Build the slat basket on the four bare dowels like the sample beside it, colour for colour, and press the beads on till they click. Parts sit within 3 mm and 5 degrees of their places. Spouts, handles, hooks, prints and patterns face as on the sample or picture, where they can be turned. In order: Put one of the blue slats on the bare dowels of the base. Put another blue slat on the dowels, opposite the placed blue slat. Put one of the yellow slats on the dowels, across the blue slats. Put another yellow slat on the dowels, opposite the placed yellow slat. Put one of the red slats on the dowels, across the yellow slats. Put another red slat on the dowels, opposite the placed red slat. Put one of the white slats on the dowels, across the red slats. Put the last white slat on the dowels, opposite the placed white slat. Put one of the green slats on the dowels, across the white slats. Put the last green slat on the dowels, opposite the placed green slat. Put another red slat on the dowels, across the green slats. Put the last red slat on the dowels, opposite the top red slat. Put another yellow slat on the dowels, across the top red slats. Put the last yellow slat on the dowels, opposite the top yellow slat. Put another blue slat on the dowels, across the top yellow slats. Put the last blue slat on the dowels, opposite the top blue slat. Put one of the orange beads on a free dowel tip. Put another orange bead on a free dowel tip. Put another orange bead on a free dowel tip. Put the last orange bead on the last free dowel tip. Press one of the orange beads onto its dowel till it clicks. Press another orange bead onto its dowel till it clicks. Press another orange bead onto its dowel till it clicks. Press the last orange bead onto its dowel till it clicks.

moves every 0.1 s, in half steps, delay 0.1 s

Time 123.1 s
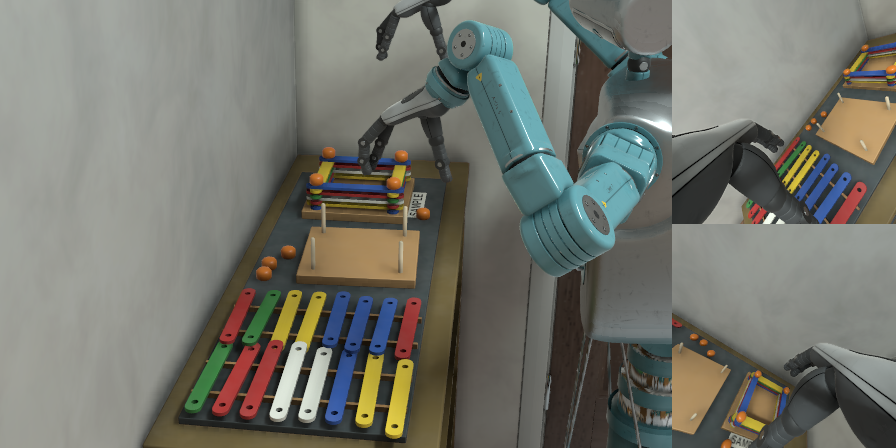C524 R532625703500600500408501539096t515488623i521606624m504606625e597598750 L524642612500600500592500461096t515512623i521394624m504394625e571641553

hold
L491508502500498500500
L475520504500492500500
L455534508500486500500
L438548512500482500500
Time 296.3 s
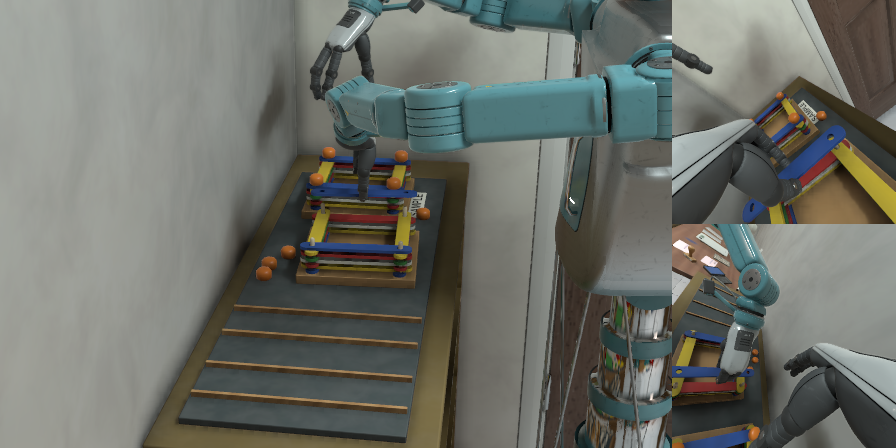C524 R503640710500600500427500432096t515488623i521606624m504606625e577616763 L510680686500600500491500400009t515471624i515439625m507455562e535618600

hold
hold
hold
hold
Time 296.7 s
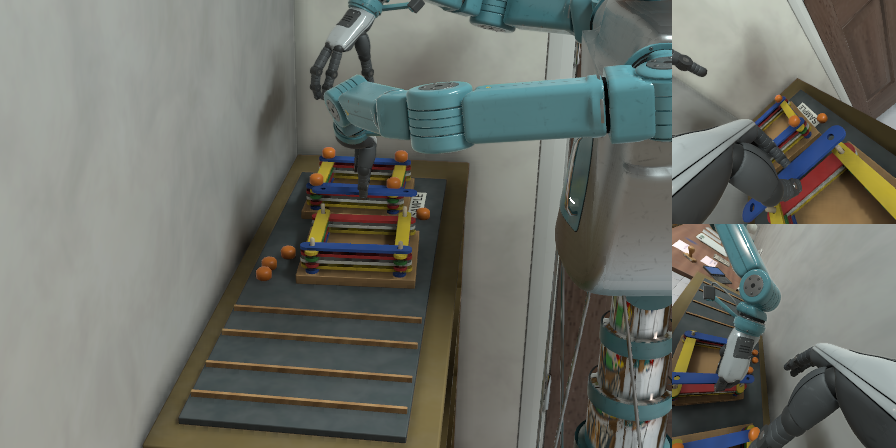C524 R503640710500600500427499432096t515488623i521606624m504606625e577616763 L510681688500600500490500401009t515471624i515439625m507455562e535619601

hold
L497518503500502500500
L497534503
L500534503
L498520501e507524505
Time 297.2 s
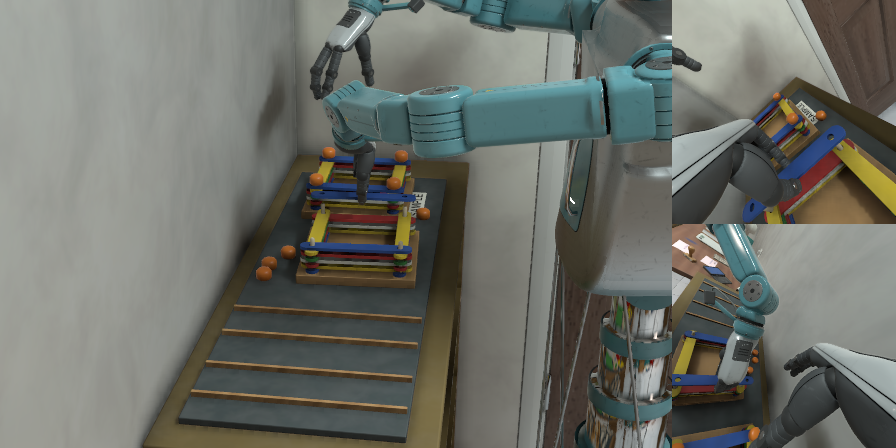C524 R503640710500600500427500432096t515488623i521606624m504606625e577616763 L510685688500600500489500401009t515471624i515439625m507455562e536622602

L500514500
L500512500
hold
L500502500
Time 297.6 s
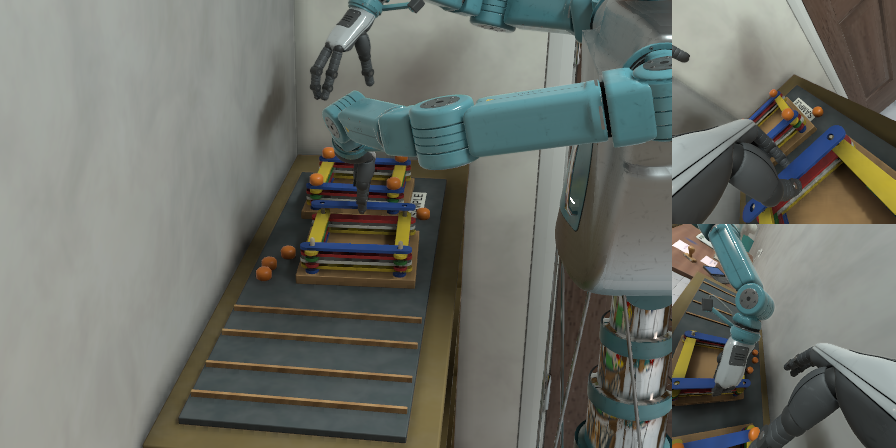C524 R503640710500600500427500432096t515488623i521606624m504606625e577616763 L510688688500600500489500401009t516471624i515439625m507455562e537625603

hold
hold
L500510500
L500520500
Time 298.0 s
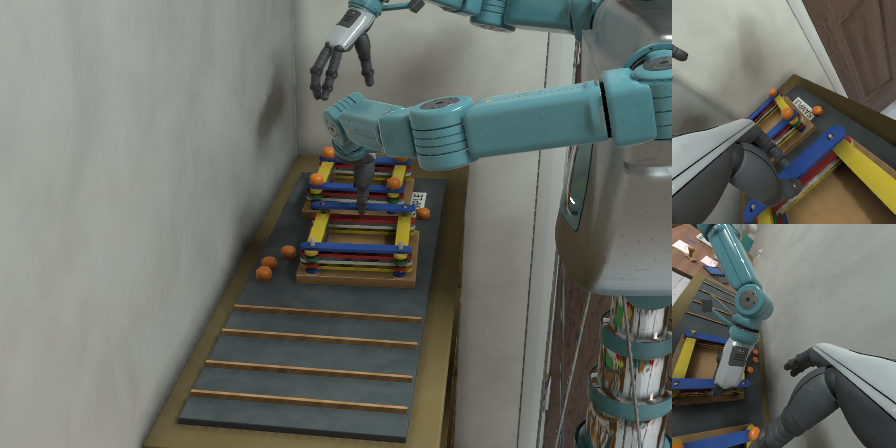C524 R503640710500600500427500432096t515488623i521606624m504606625e577616763 L510688688500600500489500401009t516471624i515439625m507455562e537626603

L500516500
hold
hold
Lt501488497i502511497
Lt500496499i500504499
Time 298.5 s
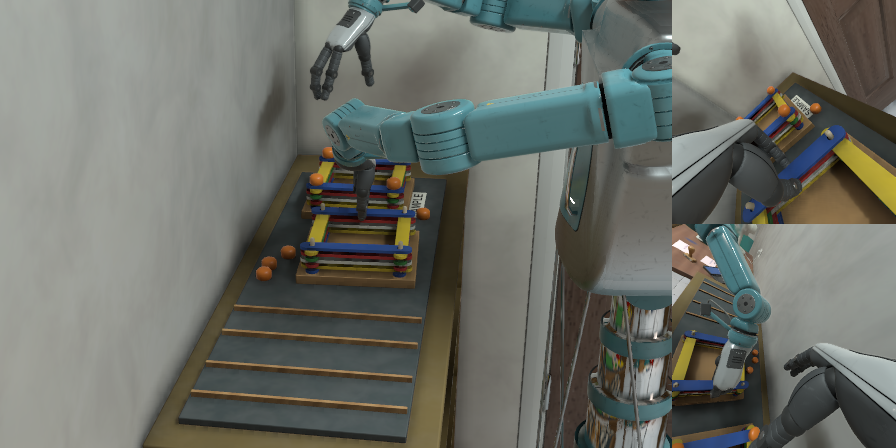C524 R503640710500600500427499432096t515488623i521606624m504606625e577616763 L510691688500600500489500401009t516471624i515439625m507455562e537627603

Lt500501500i500499500
Lt500502500
Lt500502500i500499500
Lt500502500i500498500
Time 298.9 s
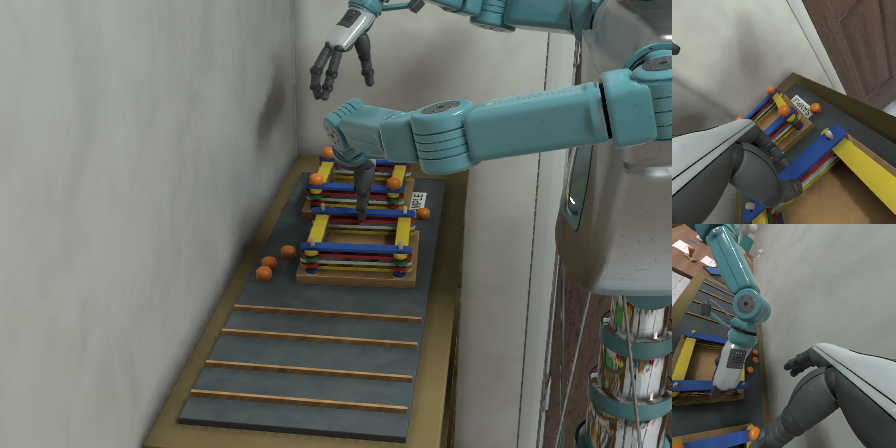C524 R503640710500600500427499432096t515488623i521606624m504606625e577616763 L510691688500600500489500401012t515473624i515437626m507455562e537627603

Lt500504500i500494500m500500502
hold
Lt500501500m500501507
Lm500500506
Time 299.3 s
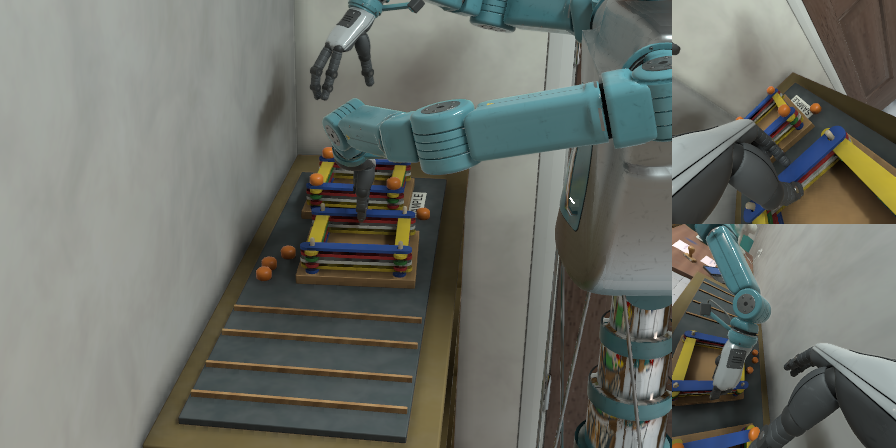C524 R503640710500600500427500432096t515488623i521606624m504606625e577616763 L510691688500600500489500401018t515477624i515432626m507455564e537627603

L500498500m500500506
L500484500m500500502
L500466500m499500502
L500454500m499500502
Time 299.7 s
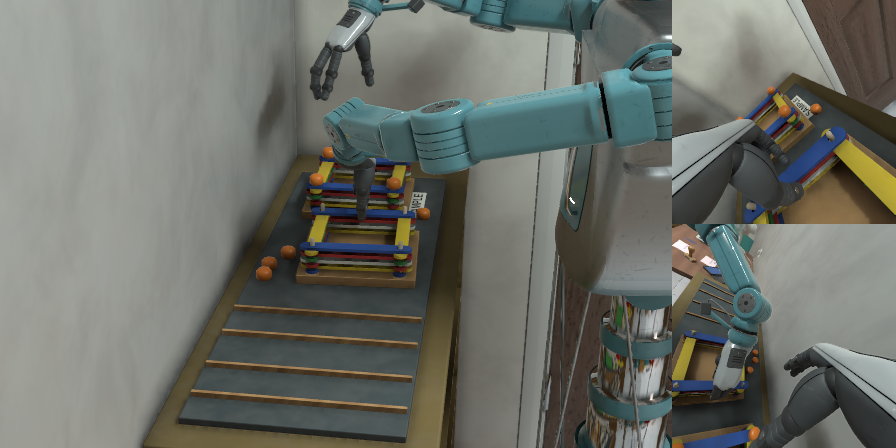C524 R503640710500600500427500432096t515488623i521606624m504606625e577616763 L510689688500600500489500401018t515476624i515431626m507455570e537625603

L500454500
L500470500m500500502
hold
hold
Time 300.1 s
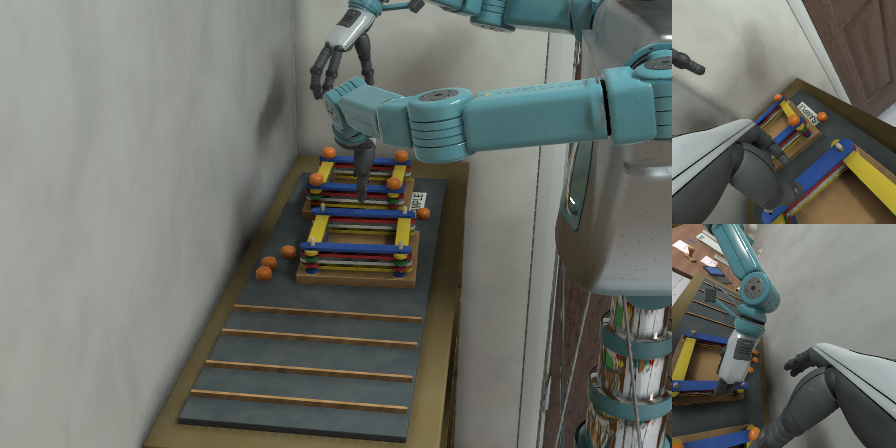C524 R503640710500600500427499432096t515488623i521606624m504606625e577616763 L510681688499600500489500401018t515476624i515431626m506456573e536622601

Lm500501501
hold
Lt500504501i500495501m500500505
Lt499514502i500486501m499499520
Lt500526501i503473500m498478542
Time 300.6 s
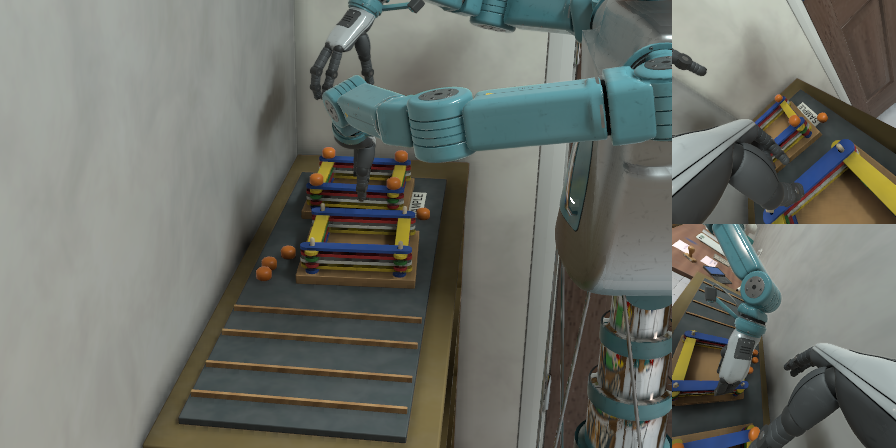C524 R503640710500600500427499432096t515488623i521606624m504606625e577616763 L510681688500600500489500401024t515480625i515425627m506457580e536622601

Lt500528499i507470498m498445545
Lt501523497i505481498m500446530
Li506489498m502460510
Li503496499m502481500
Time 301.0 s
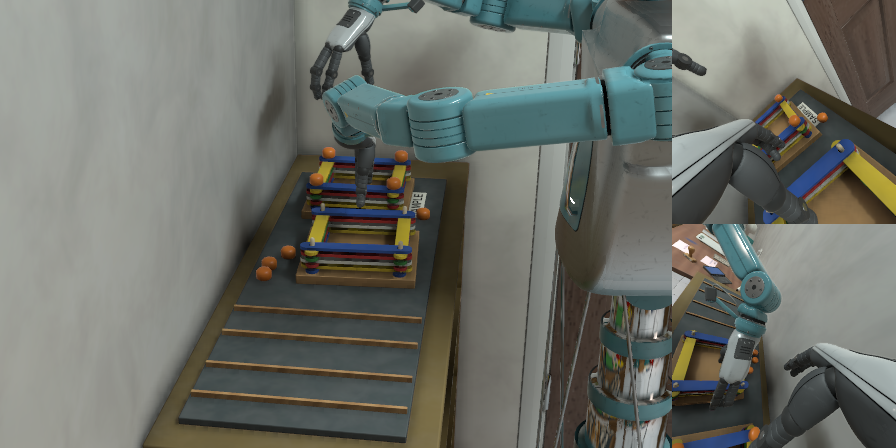C524 R503640710500600500427499432096t515488623i521606624m504606625e577616763 L510681688500600500489500401095t515509624i522397625m505403626e536622601

Lt500503499
Lt500499500i501502500m501499499
L495500497502496499500t500490501i500509501m500507500
L485500491502488499500t500484501i500512501m500512500
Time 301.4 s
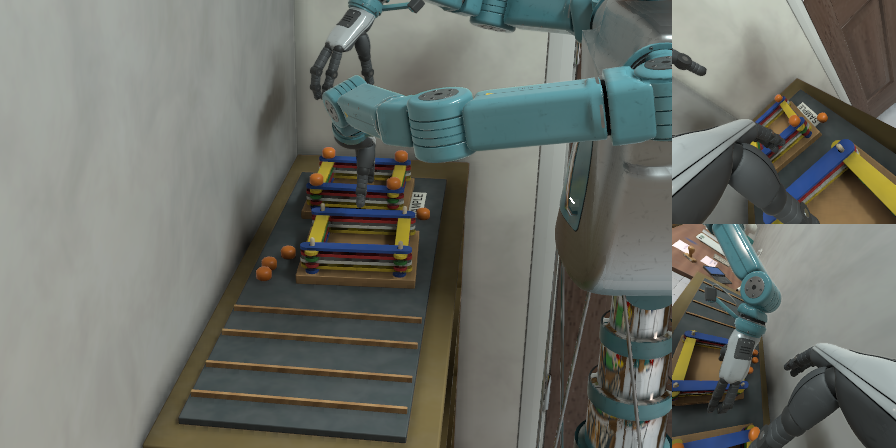C524 R503640710500600500427499432096t515488623i521606624m504606625e577616763 L510681688500600500490500400096t516509624i524398625m506397625e536622601

L476502483500478500500t499485500i500513500m500512500e493488482
L467502478500472500500t499488500i500512500m500512500e492482478
L461502475500466500500t500488500i500512500m500512500e491484479
L460502473500464500500t500486500i500513500m500512500
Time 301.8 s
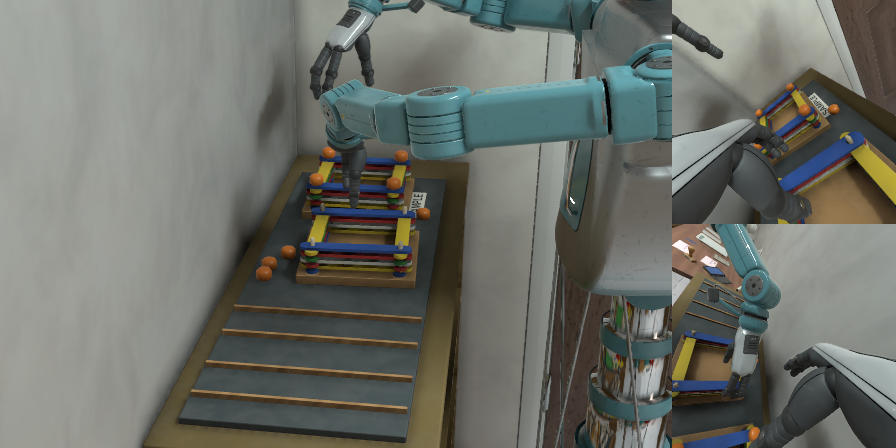C524 R503641710500600500427499432096t515488623i521606624m504606625e577616763 L503681684500600500510500400063t515491624i524414625m506413625e534619597

L460502473500464500500t500494500i500512500m500512500
L459502474500464500500t500497500i500505500m500506500
L460504476500466500500t500498500i500504500m500505500
L460506473498466501500m500503500
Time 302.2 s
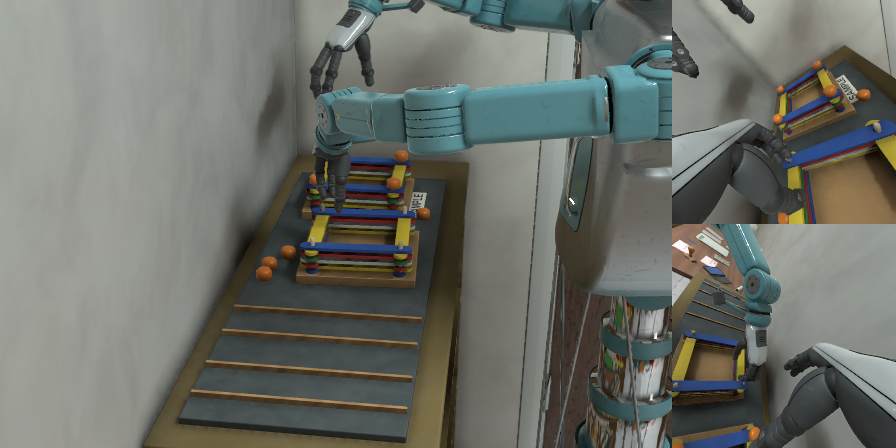C524 R503640710500600500427499432096t515488623i521606624m504606625e577616763 L494682679500600501535500406045t515484624i524424625m506423625e533617593

L460508473498464501500t500497500
L459510474500464500500i500502500
L459512474500464500500t501492499i500504499m500504499
L461512475500464500500t500499500i500501500m500501500e499490506
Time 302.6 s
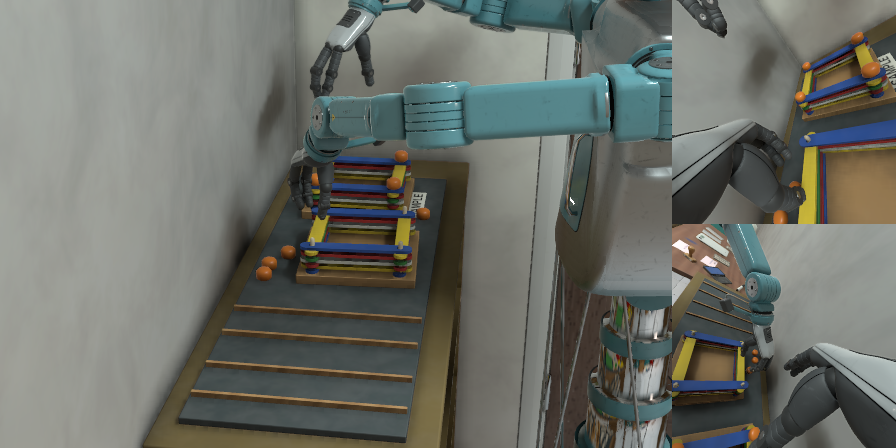C524 R503640710500600500427499432096t515488623i521606624m504606625e577616763 L486684673500600500559500419038t515480624i524428625m506426625e533615592

L461512475500464500500i500499500
L459512474500464500500
L460520473500464500500
L460526473498466501500i500499500m500499500
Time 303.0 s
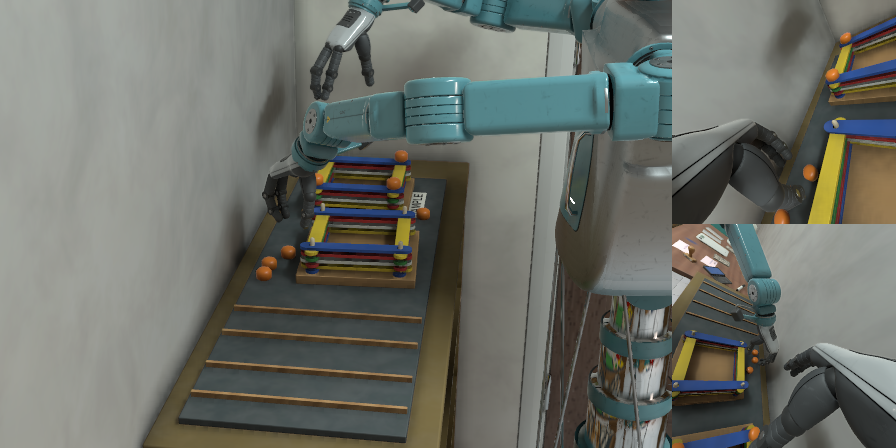C524 R503640710500600500427500432096t515488623i521606624m504606625e577616763 L477687667500600500578500437038t515480624i524427625m506427625e533615594

L463536476498468501500
L465540479500470500500
L473538483500476500500
L483532488498484501500
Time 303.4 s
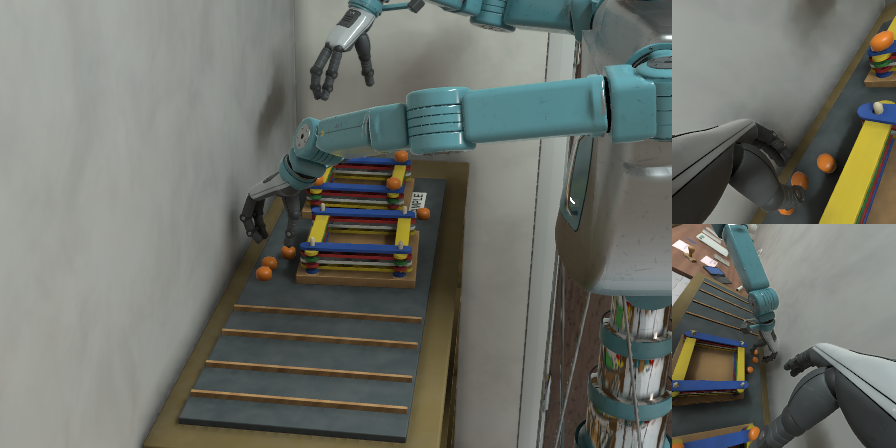C524 R503640710500600500427500432096t515488623i521606624m504606625e577616763 L470695663501600500590499456039t515480624i524426625m506426625e535621599

L491520495498492501500
L497510500
hold
L500500500
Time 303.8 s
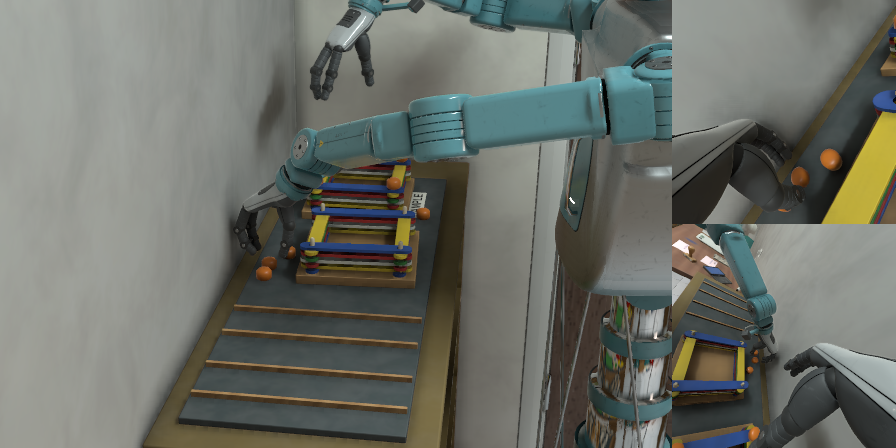C524 R503640710500600500427499432096t515488623i521606624m504606625e577616763 L469698662500600499591500459039t515480624i524426625m506426625e536623601

hold
L500510500t500495500i500504500m500505500
L498528501503500500500
L498532501i500504500m500505500
L498522501t500496500i500504500m500505500e509524508
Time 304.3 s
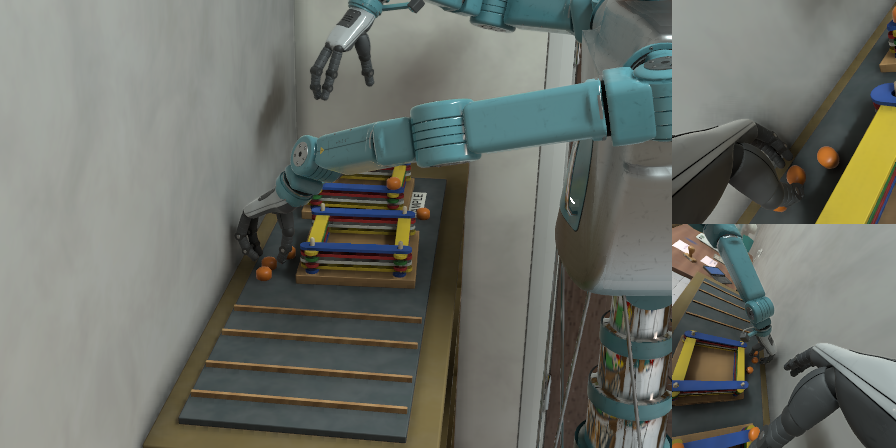C524 R503640710500600500427500432096t515488623i521606624m504606625e577616763 L468702662500600500591500459030t515476624i524430625m506431625e537627603

L500510500t500496500i500504500m500505500e505516503
Li500504500m500505500e501508502
Lt500496500i500504500m500505500
Lt500501500i500504500m501500500
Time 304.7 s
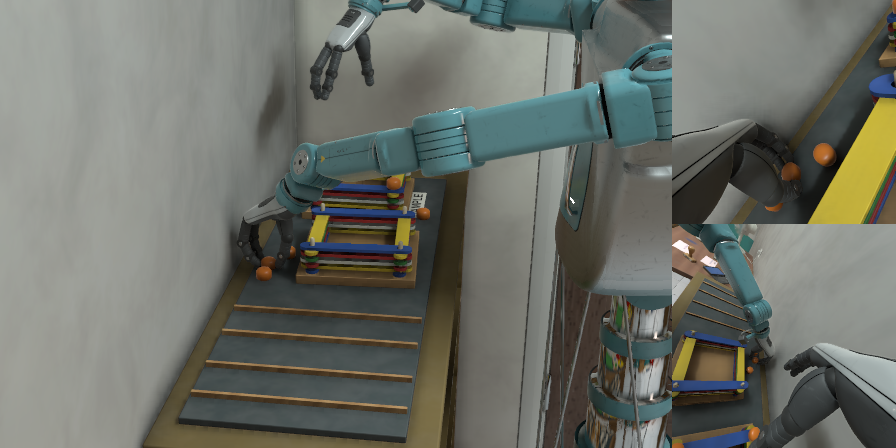C524 R503640710500600500427499432096t515488623i521606624m504606625e577616763 L468703662500600500591500459022t516473624i524435625m506436626e538629603

Li500505500m500499500
Lt500497499i500500499m500502499
L500492500t500492499i500501500m500504499
L502478499
